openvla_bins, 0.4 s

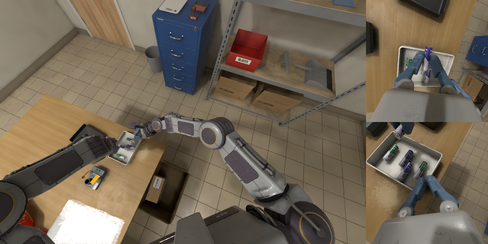R -241 68 660, -79 33 52, -28 -95 17, 0. L -342 111 609, -30 12 95, 42 -88 24, 11. Base. Camera 675, 0 -39 -92

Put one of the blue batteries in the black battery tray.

128 128 128 128 128 128 1 63 125 134 128 128 128 1 128 128 128
